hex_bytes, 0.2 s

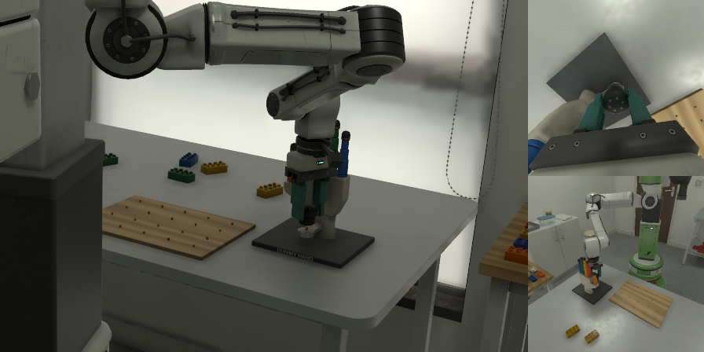R 124 563 1612, 0 100 0, -80 0 -59, 42. Base. Camera 651, 2 29 96, 100 -6 0

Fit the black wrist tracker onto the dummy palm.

7FF80184780080864DA82800800800
